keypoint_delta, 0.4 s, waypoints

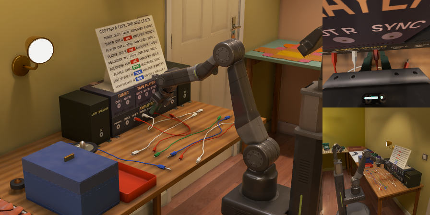R -40 884 2293, -41 86 31, 61 0 80, 21. Base. Camera 1738, 0 35 94, 100 1 0

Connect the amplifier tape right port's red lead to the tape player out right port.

R515483498505501508509501505 B499500500
